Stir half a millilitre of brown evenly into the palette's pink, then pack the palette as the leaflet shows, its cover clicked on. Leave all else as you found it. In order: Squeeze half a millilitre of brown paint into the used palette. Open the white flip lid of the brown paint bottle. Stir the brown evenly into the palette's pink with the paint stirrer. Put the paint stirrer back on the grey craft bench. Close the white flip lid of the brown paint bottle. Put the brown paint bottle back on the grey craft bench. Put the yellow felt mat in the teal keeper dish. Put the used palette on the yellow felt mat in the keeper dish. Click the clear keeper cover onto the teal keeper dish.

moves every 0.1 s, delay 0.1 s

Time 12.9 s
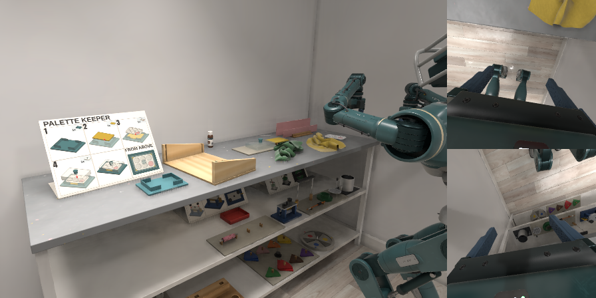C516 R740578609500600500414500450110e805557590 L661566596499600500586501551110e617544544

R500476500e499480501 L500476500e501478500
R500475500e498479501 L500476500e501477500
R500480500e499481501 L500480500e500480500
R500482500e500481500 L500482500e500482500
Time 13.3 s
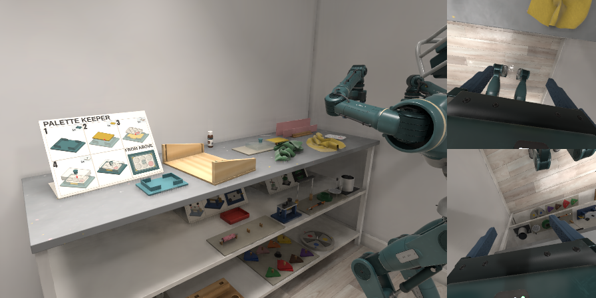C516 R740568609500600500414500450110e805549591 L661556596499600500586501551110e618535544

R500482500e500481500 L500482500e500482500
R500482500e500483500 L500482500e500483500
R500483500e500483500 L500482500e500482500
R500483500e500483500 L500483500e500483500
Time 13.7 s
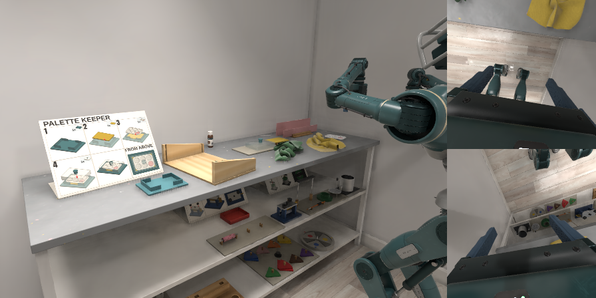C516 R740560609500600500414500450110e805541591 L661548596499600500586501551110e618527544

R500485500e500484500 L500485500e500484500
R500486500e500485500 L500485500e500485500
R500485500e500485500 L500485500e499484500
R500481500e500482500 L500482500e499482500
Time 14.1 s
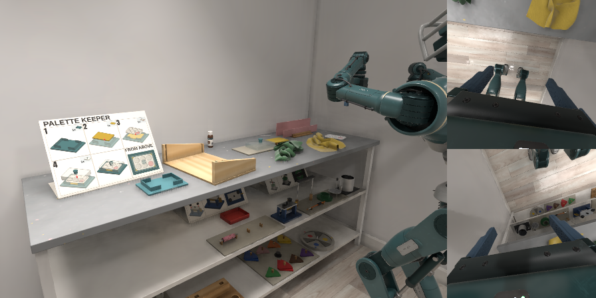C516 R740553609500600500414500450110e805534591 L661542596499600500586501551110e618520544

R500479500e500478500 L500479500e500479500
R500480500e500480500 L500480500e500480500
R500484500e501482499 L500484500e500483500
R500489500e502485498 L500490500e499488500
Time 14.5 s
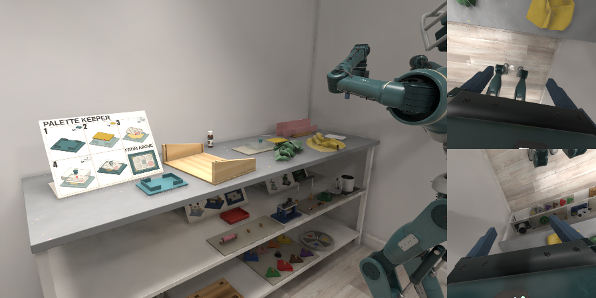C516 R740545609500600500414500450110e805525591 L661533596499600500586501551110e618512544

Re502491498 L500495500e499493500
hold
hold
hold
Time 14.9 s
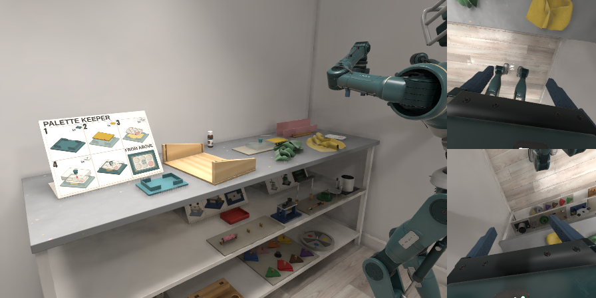C516 R740543609500600500414500450110e805521590 L661532596499600500586501551110e617509544

hold
B501500501
B504502506
B510504516
B517507528
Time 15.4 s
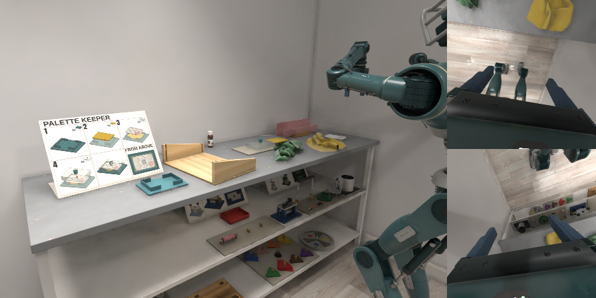C516 R738543610500600500414500449110e804521591 L659531596499600500585501552110e616509543

B524510539
B530513548
B535516557
B539519564
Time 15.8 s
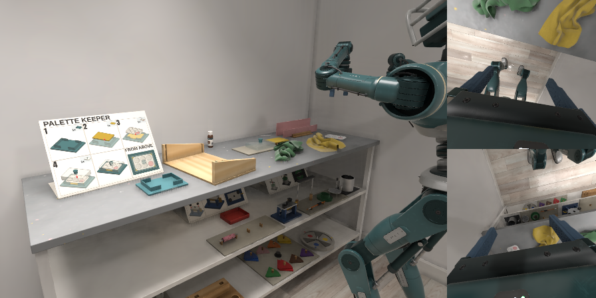C516 R714543620500600500421500438110e784521607 L637531596499600500578501562110e603509539

B543520571
B545521575
B548523579
B549524580
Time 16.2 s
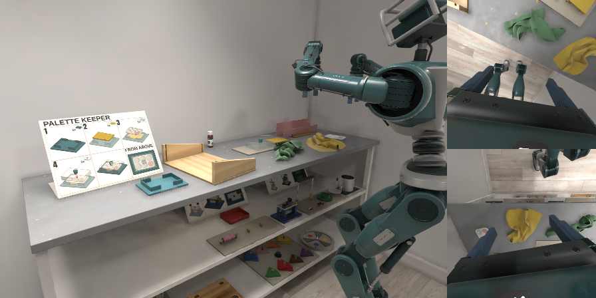C516 R669543629500600500436500423110e743521631 L599531589499600500563501578110e579509527

B548523579
B546522577
B545521574
B542520570
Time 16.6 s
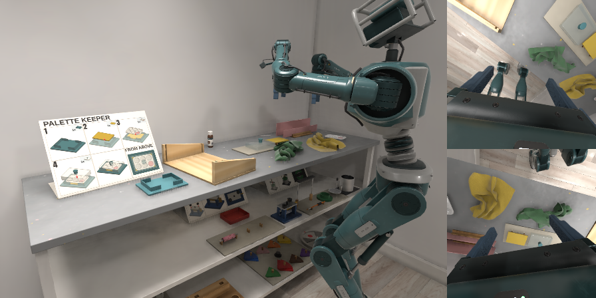C516 R619543628500600500456500410110e690521647 L560531572499600500543501590110e555509507

B538518563
B534515556
B528512546
B522510537
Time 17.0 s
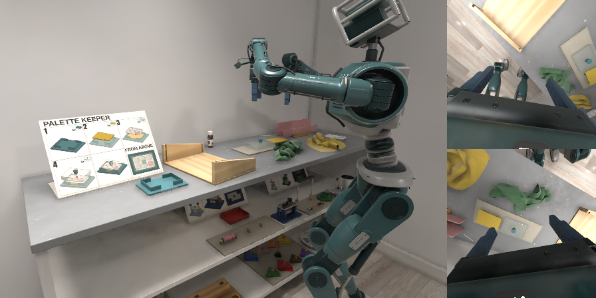C516 R581543618500600500473500404110e645521650 L533532553500600500526500597110e540509488

B516507525
B509504515
hold
hold
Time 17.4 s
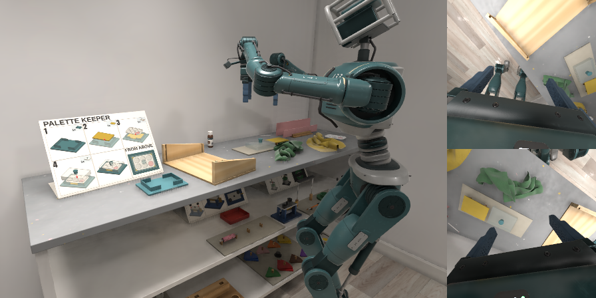C516 R567543613500600500480500402110e625521649 L524532545500600500519500598110e535509478

hold
hold
hold
R500501500 L500501500
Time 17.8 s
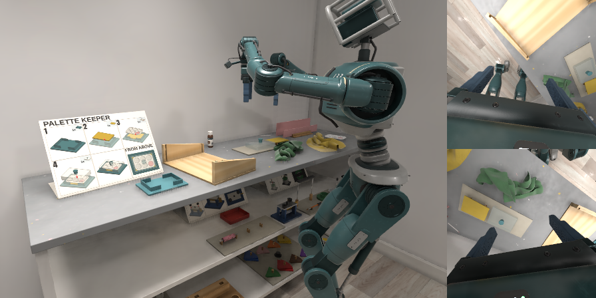C516 R568543613500600500480500402110e626521649 L525531545499600499519501598110e535509478

R500507500e500507500 L500507500e500507500
R500516500e500516500 L500516500e500516500
R500522500e501522500 L500523500e500522500
R500526500e502523500 L500526500e500525499
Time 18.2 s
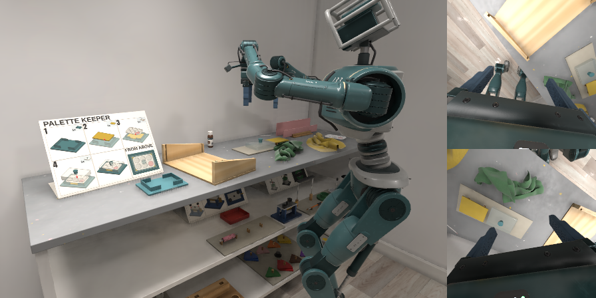C516 R568548613500600500480500402110e626524649 L525536545499600499519501598110e535512478

R500526500e502523500 L500526500e500525499
R500524500e501523500 L500524500e500524500
R500519500e498523500 L500519500e500520501
R500510500e497516500 L500510500e501512501
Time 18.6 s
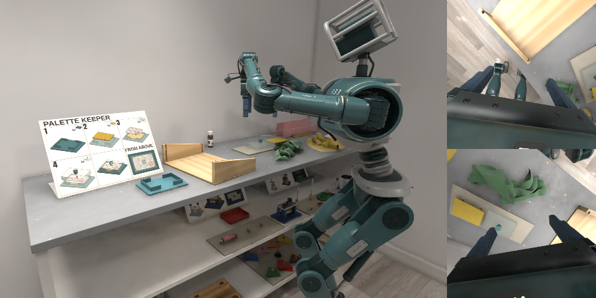C516 R568559613500600500480500402110e626534649 L525547545499600499519501598110e534523478

hold
hold
hold
hold
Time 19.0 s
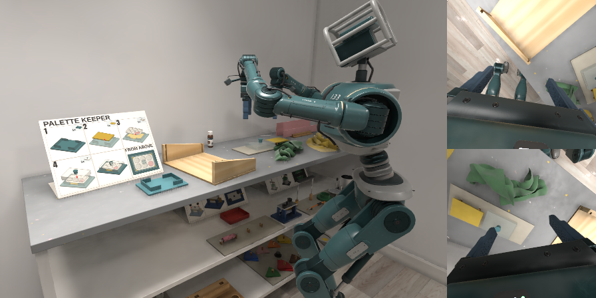C516 R568560613500600500480500402110e625538649 L525548545499600500519501598110e535526478

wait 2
R499501498499500500500
R497502494497499501500
R495502490494498502500
R493503486492497502500
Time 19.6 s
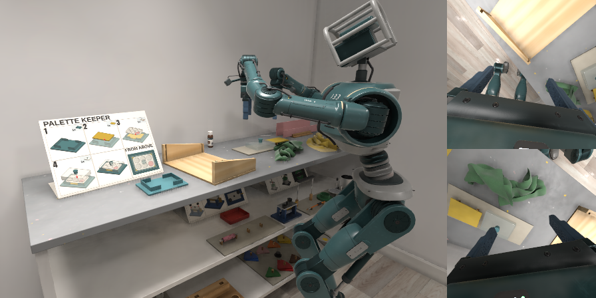C516 R567560612500600498480498402110e625539649 L525549545499600500519501598110e535526478

R491503482490497502500
R489503478487497503500
R488502474485497504500e500499500
R486500471483497505500e500499500
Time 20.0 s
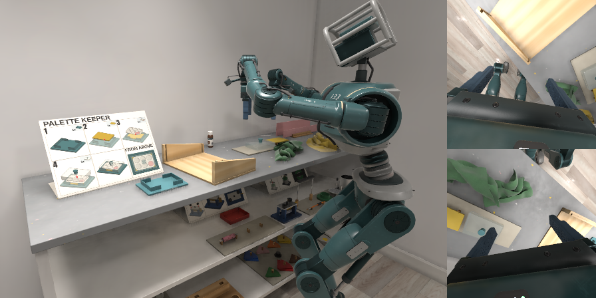C516 R564561604497598483485482403110e624540648 L525549545499600500519501598110e535526478

R484497468480497506500e500501500
R483495467478498506500e498502499
R481491465477500506500e499502500
R479487464475502506500e499502500
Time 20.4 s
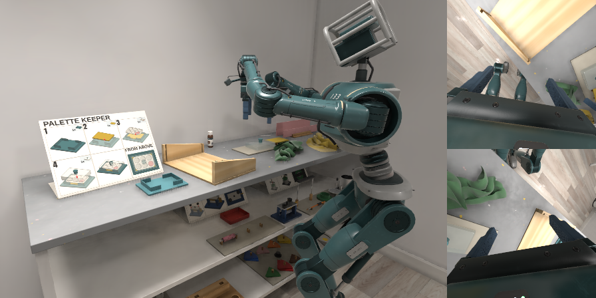C516 R557560591491589456491455411110e624540648 L525549545499600500519501598110e535525478

R476482466473504507500e497503499
R473478470472506507500e499503500
R470475475472509507500e497504499
R466472481472512507500e497503499
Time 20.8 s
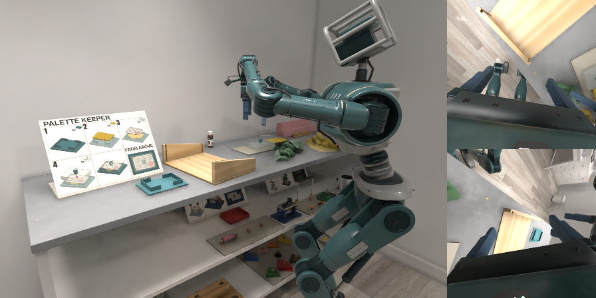C516 R547553576481564426493424436110e622541648 L525549545499600499519501598110e535526478

R462471488472515507500e498505499
R458472498472518506500e498505499
R454474509472521504500e497504499
R452479519474524502500e497505499
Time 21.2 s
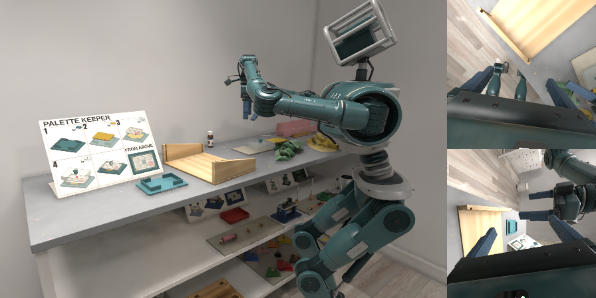C516 R531541571459528413491404474110e621543648 L525549545499600500520501598110e535525478

R451485529476527500500e497504499
R450491537476529498500e496504499
R449495544475530495500
R451499548474530493500
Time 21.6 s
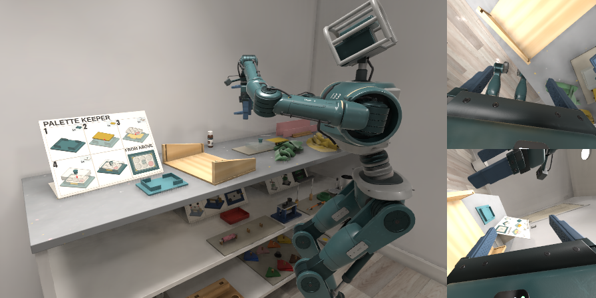C516 R510534582429498430489402514110e619545647 L525549545499600500519501598110e535526478

R454501550473530492500
R458502551471530491500
R463505550469529492500
R469511548469528493500
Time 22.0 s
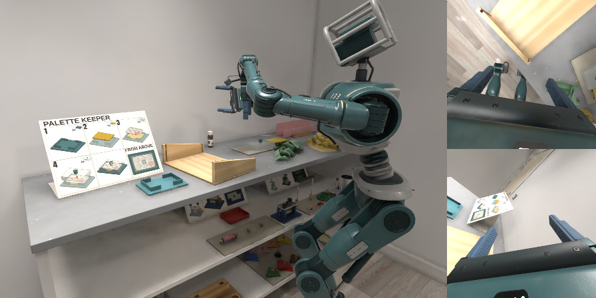C516 R490534603405488470493418556110e612548645 L525549545499600499519501598110e535525478

R476518546470527493500
R483521543471527494500e479508490
R489525539473526494500e480506490
R494527534474525494500e481506490
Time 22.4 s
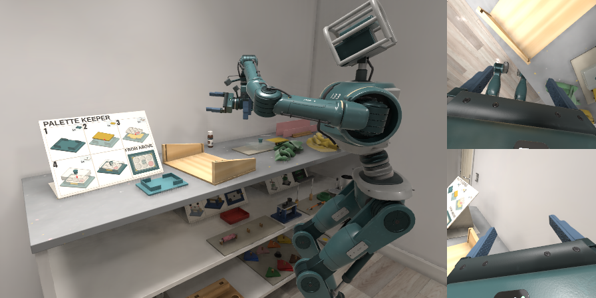C516 R479541622401495513514450585110e603553641 L525549545499600499519501598110e535525478

R500530529476525495500e481507489
R504530525479524495500e483507489
R507529520481522495500e485505490
R510529515483521496500e486505490
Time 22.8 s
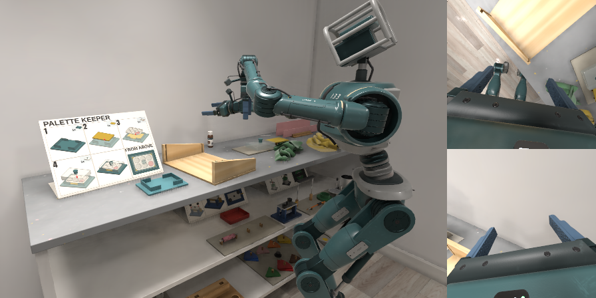C516 R478553635412514546543479588110e596556637 L525549545499600499519501598110e535525478

R512527511485520496500e487505490
R513525508487518496500e488504491
R513522505489516496500
R512519504491514496500
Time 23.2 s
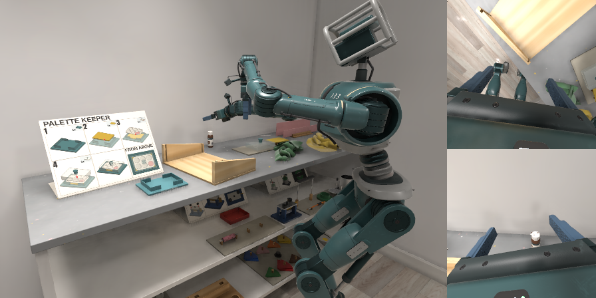C516 R482565641430532564566495575110e591558633 L525549545499600500519501598110e535526478

R511516501492513497500
R510513501494511497500
R508510500496508497500
R506507500497506498500
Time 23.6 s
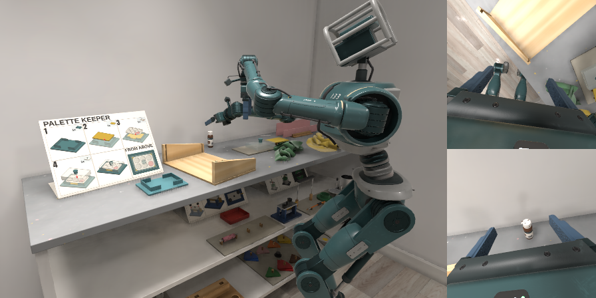C516 R487572642445544571579500561110e587559630 L525549545499600499519501598110e535526478

R504505499498503499500
R502502500499501500500
hold
hold
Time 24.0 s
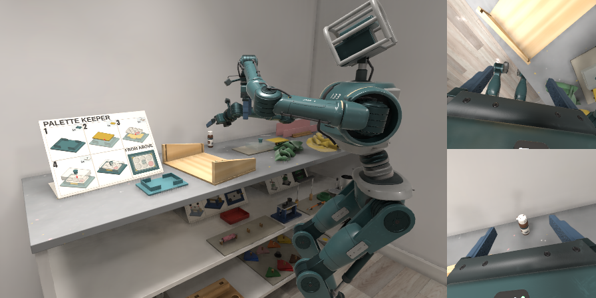C516 R489575642450547573582500557110e586560629 L525549545499600500519501598110e535526478

R500501500500500500494
R500506500
R500513500500500500478
R500524500
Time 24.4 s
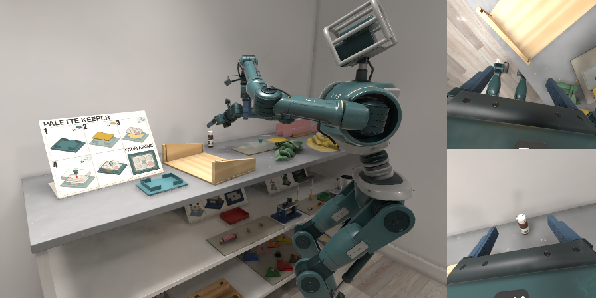C516 R489576642450547573582500557100e586560629 L525549545499600500519501598110e535526478

R500533500500500500481
R500533499
R500527500500500500496
R500516499
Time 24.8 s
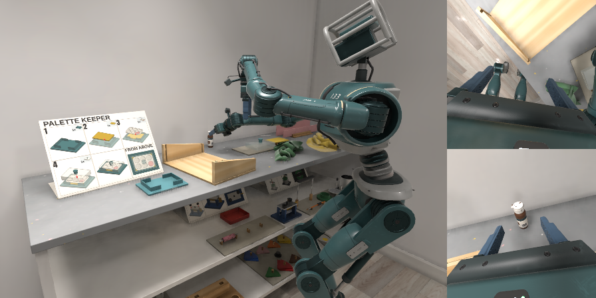C516 R489589642450547573583500556075e587565628 L525549545499600499519501598110e535526478

R500507500
hold
hold
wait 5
R501500500e500496502
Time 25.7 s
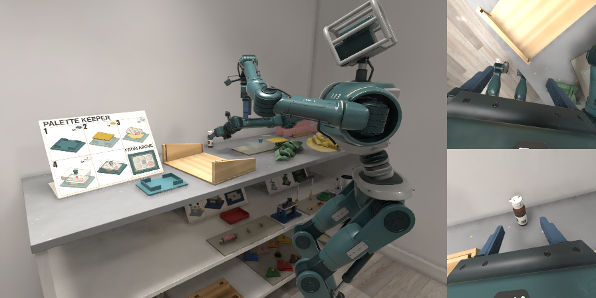C516 R489592642450547573583500556075e588567627 L525549545499600500519501598110e535526478

hold
hold
hold
R498503504500500500503
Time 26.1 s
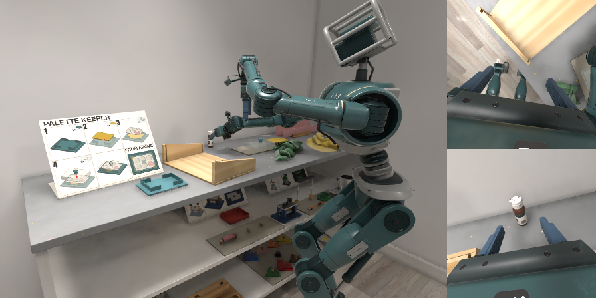C516 R489592642450547573583500556075e588566627 L525549545499600500519501598110e535525478

R495507508500500500492
R490513515
R486517520501500500484
R485517523
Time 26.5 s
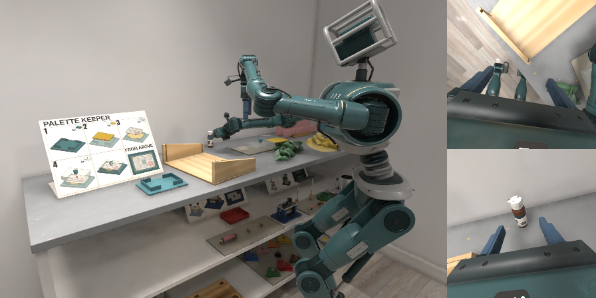C516 R487595645450547573583500556067e587566626 L525549545499600500519501598110e535525478

R485516522500500500491
R487514520
R489511516500499500495
R492507512
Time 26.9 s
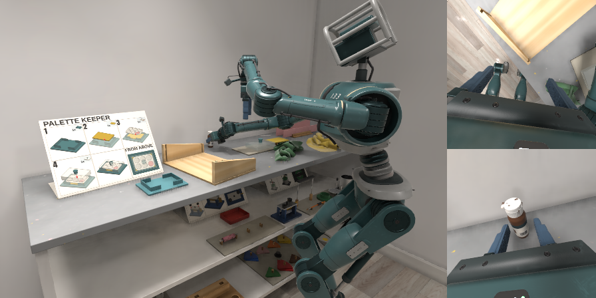C516 R480602655451547573583500556051e582567622 L525549545499600499519501598110e535525478

R495504508
R498502503
hold
hold
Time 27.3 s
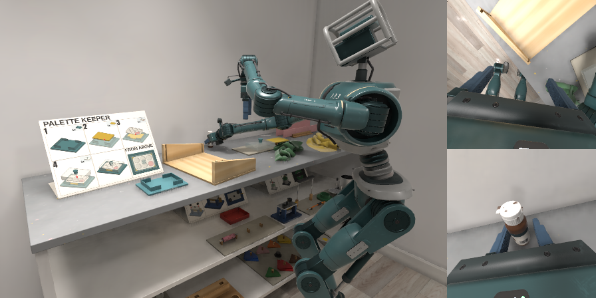C516 R478604658450547573582500557046e580566620 L525549545499600499519501598110e535525478

R500500500500500500494
hold
R500500500500500500494
R500500500500500500494
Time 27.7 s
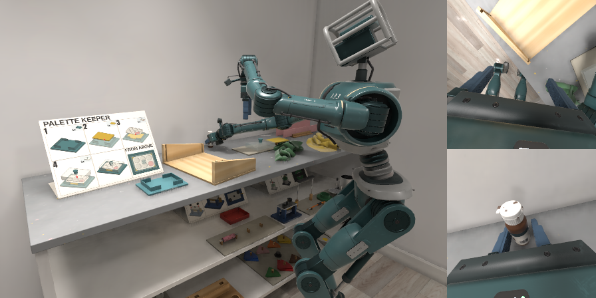C516 R478604658450547573582500557037e580566620 L525549545499600500519501598110e535525478

R500500500500500500494
R500500500500500500494
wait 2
R500501500500500499494
hold
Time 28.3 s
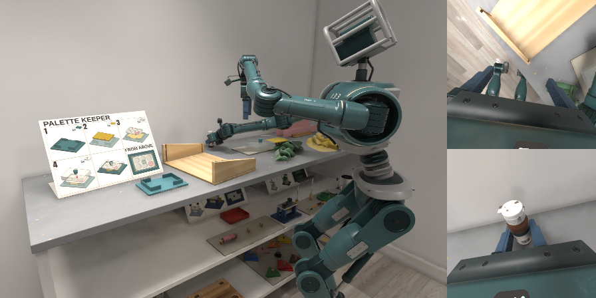C516 R478604658450547573582500557032e580566620 L525549545499600500519501598110e535525478

hold
R501495499 L498500501502503501495
R501487497 L497499503505506502500e499497492
R502474493499498500500 L495499505509511504494e498493484
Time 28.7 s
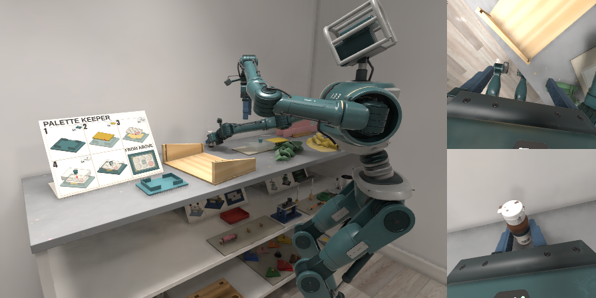C516 R478604658450547573582499557032e580566620 L525549545499600501521500598107e535526477

R503466487499495499500 L493498507512516505500e497492479
R505462479498490498500 L490497508515520507494e496499477
R506466469497484497500 L489498509517521510500
R509474459497478496500 L489498510517522512494
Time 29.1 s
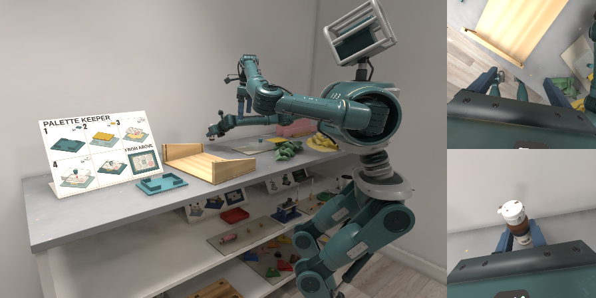C516 R480590652445549568577499563032e585562626 L521548548493598518543486589095e533524469

R511482452497474496500 L490497510516522513500
R512489448496472496500 L490496510516521514494
R513493445497472497500 L489496510516520516500
R514494443498472499500 L488496509515519518494
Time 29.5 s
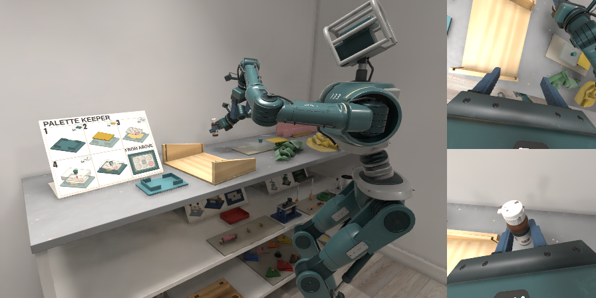C516 R484582632428555542550499587032e595559635 L517547552486588545572478565083e532531460

R515495442498471500500 L489496509514518519500
R515495442498470501500 L489496511514516519494
R515495443499471502500 L490497514512514517500
R516494444499472504500 L490500518508510513494
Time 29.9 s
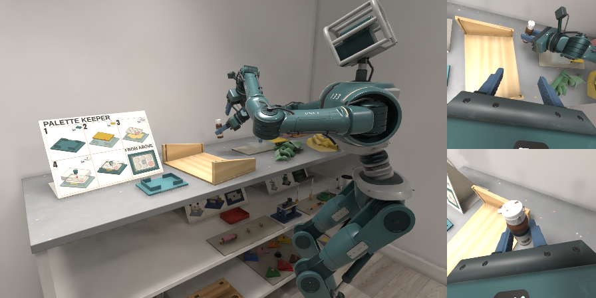C516 R491579608417555508510501600032e603557640 L512545557479571567591490539071e532539453

R516494445499472505500 L490502523506506509500
R514495453499476505500 L492504524503503504494
R512495462499481504500 L493504521
R508497475499488503500 L495503514500500500494
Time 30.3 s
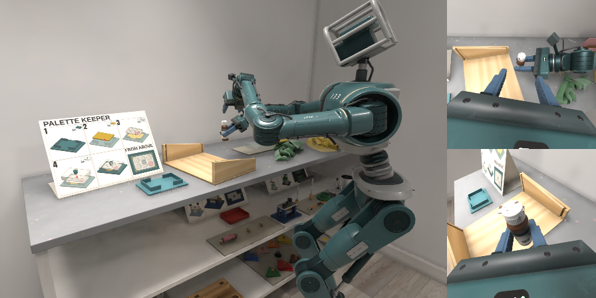C516 R498577586417550475472500596032e606556642 L508546566478562575596500528058e532543457

R504498486499494502500 L498502508
R501499494499497501500 L499501503500500500494
L500500501e500498499
L500499500500500500494e500498498
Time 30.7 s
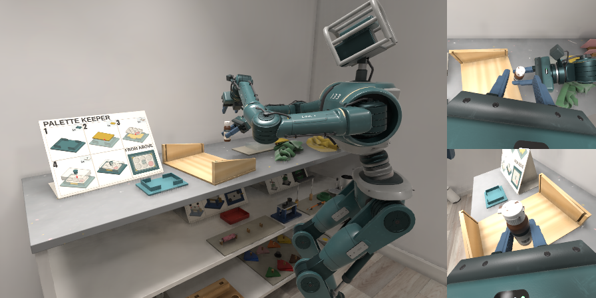C516 R500576578419547465460500592032e606555642 L507547570478562575596500528046e532543461

Le500498498
L500500499500499500494
hold
L500501500500500500494
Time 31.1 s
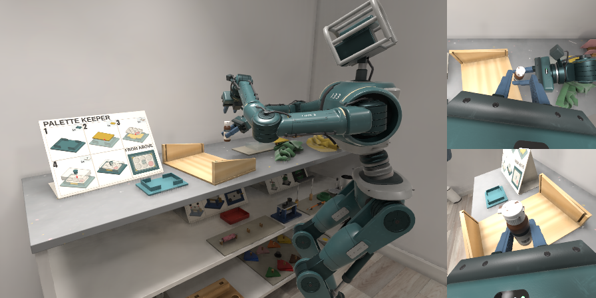C516 R500576578419547465460500592032e606555642 L507547570478562575596500528034e532542461

hold
L500500500500500500494
hold
L501500500500500500494
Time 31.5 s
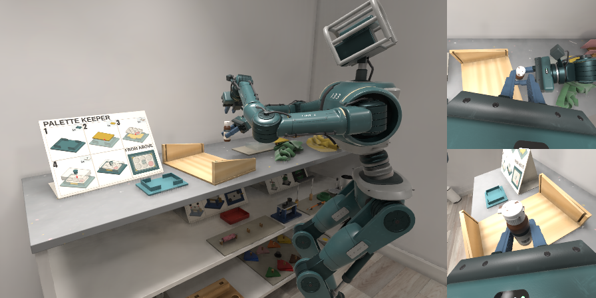C516 R500576578419547465460500592032e606555642 L507547570477562575596500529022e532542461

hold
L500500500500500500494
hold
L500500500500500500497
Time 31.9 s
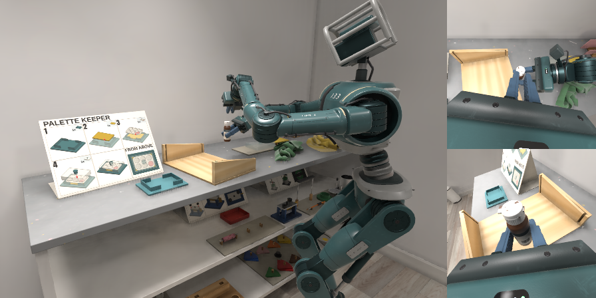C516 R500576578419547465460500592032e606555642 L507547570477562575596500529010e532542461

hold
L500500500500500500497
L500502500
L499508501500501500500
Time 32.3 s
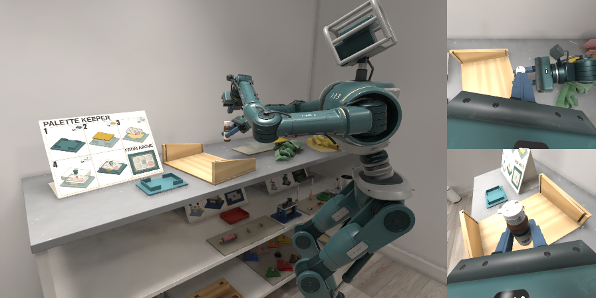C516 R500576578419547465460500592032e606555642 L507547570477562575596500529000e532542461

L499516503
L499525504500501500500
L499529505500502500500
L498529505
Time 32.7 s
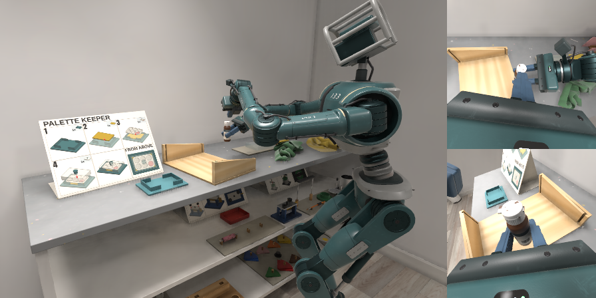C516 R500576578419547465460500592032e606555642 L506553571478562576596500527000e532546461

L498526506500501500500
L498519507
L498511509500501500500
L498504509
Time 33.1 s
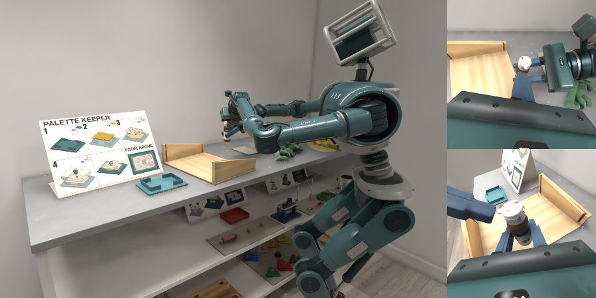C516 R500576578419547465460500592032e606555642 L505564574480562576597500526000e534552462

L498499507
L499495505
L499492504
L500489503
